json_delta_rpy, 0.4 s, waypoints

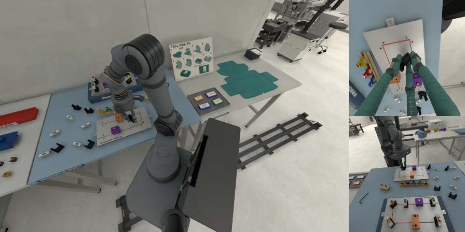R 358 -173 71, 0 2 -100, -97 23 0, 31. Base. Camera -33 102 663, 22 -54 -81, -92 -38 0

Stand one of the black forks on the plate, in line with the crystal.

{"arm": {"position": {"x": 14.7, "y": -79.6, "z": -18.6}, "rotation": {"roll": -1.0, "pitch": -0.3, "yaw": 13.1}, "grip": 0.18}}
